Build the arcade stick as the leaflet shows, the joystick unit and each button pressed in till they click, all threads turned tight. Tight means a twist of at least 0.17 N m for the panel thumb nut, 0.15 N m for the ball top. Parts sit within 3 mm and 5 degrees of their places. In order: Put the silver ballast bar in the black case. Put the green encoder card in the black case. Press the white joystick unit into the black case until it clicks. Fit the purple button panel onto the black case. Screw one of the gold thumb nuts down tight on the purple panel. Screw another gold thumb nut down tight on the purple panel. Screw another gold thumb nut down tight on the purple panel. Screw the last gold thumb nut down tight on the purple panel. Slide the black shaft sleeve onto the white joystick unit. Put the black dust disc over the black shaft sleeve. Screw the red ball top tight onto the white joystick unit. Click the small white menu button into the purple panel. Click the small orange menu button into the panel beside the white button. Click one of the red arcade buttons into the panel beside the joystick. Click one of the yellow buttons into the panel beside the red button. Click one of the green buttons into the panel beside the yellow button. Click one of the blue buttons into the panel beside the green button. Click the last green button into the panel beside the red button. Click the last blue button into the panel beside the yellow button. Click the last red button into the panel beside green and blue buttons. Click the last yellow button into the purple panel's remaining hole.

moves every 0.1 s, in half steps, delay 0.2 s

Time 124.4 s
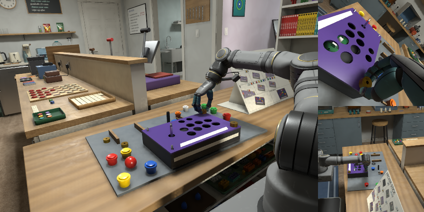C518 R540570439500600500403500476019t512523604i520554605m505554605e601527376

R504502497500640502500
R504504497502642502500t503510497
R504504497503634504500
R504504497503622504500
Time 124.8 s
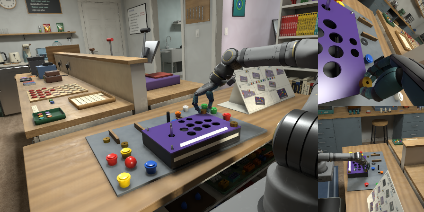C518 R540570439502600500411502545018t512523604i520553605m505553605e607513362

R504506497501610504500
R506504497500602502500
R506502497502598502500
R506498497502598500500
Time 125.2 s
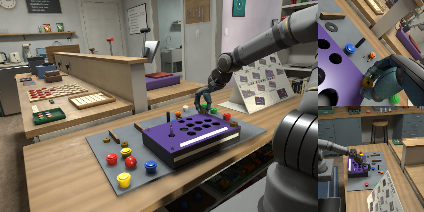C518 R540571439501600499454501589018t512523604i520553605m505553605e589493352

R504496497504598501500e388474485
R504494497504598501500
R504496497504602499500
R504496499504610499500
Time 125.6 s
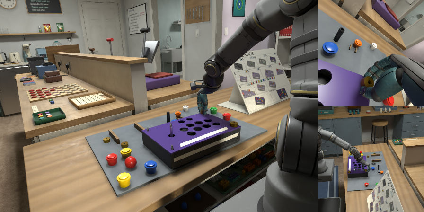C518 R540571439500600499504501600018t513523604i520554605m505554605e570487348

R504496499502622500500
R504498499502636500500
R504498499502644498500
R502498498502650498500e448576609
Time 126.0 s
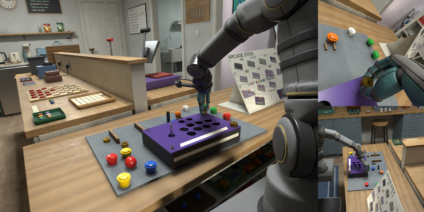C518 R541571439499600499562501578018t513523604i520554605m505554605e565489354

R502498498500650498500
R501498496500648498500
R501498496500632498500
R501500496500610498500t501508499i500496499m500497499
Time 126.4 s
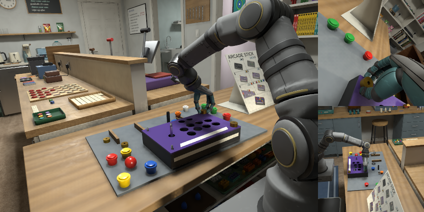C518 R541571439499600500600501509018t512523604i520553605m505554605e558500369

R501500496500574498500t500502500i500499500m500499500
Rt500499500i500501500m500500499
Rt501498500m500501500
R503500495500506500500t501498500i499502500m500501500
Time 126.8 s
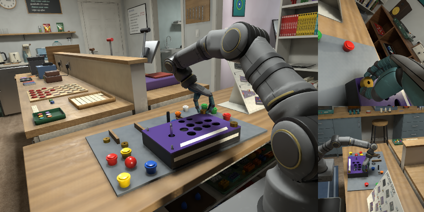C518 R541571439500600500592500462020t512522604i520554606m505555606e554509377

Rt500497500i499502500m500502500
R504502497t500497500i500503500m500504500
Rt500498500i500503500
Ri500503500m500503500
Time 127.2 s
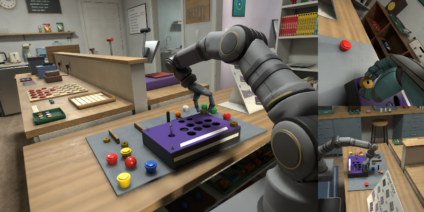C518 R540570439500600500591500459025t512519604i520557606m505557606e554510377

R504502497500494500500
R504502497500482500500i500502500
R504502497500462500500m501501500e500488490
R504502497500440502500
R504502497500414502500
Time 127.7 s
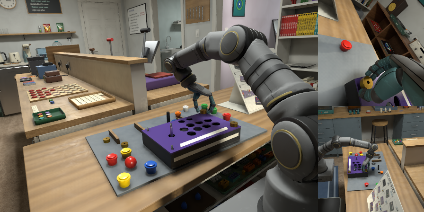C518 R540570439501600500592500462029t512519604i520560606m505560606e554509377

R504500497500388500500
R504500497500370500500
R504500497500360500500e536432422
R504500497500358500500
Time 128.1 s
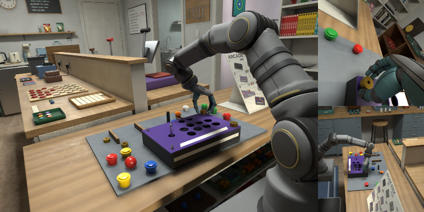C518 R541571439500600500600500510030t512518604i520561606m506561606e559498368

R503502495500358500500
R501502496502366500500
R503500495502376500500
R504500497502390500500
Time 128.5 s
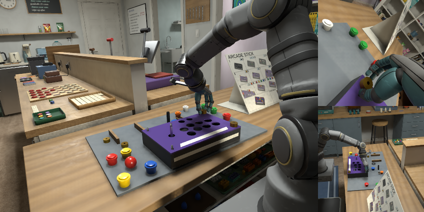C518 R541571439500600500572500570030t512518604i520561606m506561606e564491357

R504500497500398502500
R504500499500404502500e546502495
R506500499500408502500
R506500501500408502500
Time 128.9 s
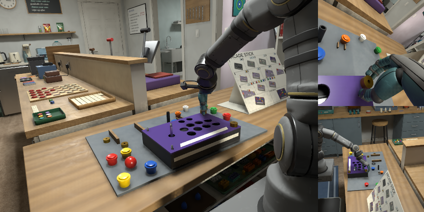C518 R540571438501600499509500600030t512518604i520561606m506561606e570486347

R506498501500408502500e626548541
R504496501501406504500m500501500
R506496501501402504500t500499500
R506494501501392504500
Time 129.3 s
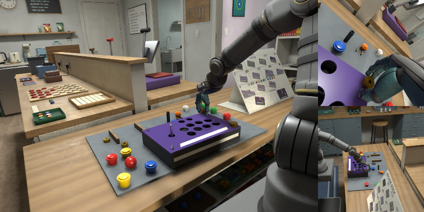C518 R540571438502600500459501591029t513519604i520561606m505560605e587492351

R506496501499380504500
R506498501498368502500
R506502501498360502500
R504502499498356502500
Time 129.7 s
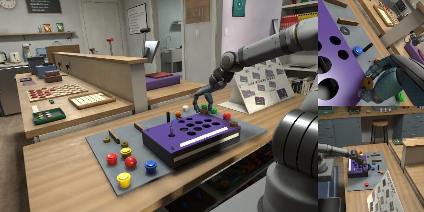C518 R540570438502600500415501553030t513518604i520561606m505561605e607512362

R504504497498354502500
R504504497498364502500t500505500i500494500m500495500
R504504497498382500500
R503504495498414500500i500494500m500495500
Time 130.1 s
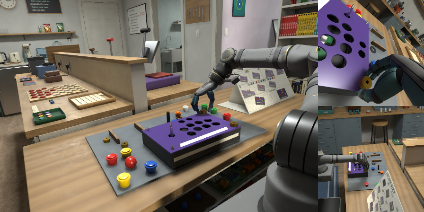C518 R541570439500600501402501479030t513518604i520561606m505561605e600527377

R501502496498448498500t500504500i500498499m500496500
Rt500501500i500497499m500499500
Rt500504499i500496499m500498499
R504502497500512500500t500506498i500495499e496504503
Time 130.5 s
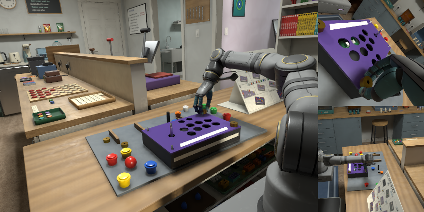C518 R541571439499600501421500439021t513522604i520556606m505556605e591530383

R504502497500542500500t500508498m500497499
R504502497500578500500m500497499
R504500497500608500500t501507499i499496499
R504500497500630502500t502508499i499495499m500496499e581446423
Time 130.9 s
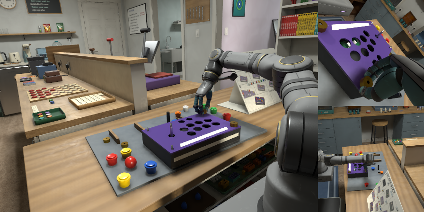C518 R541571439500600500416500445019t512523604i521554605m506555605e594530381

R504500497500640502500t502509498
R504500497501644504500m499495498
R502502498501644504500t502509497i499494498
R504502497501636504500
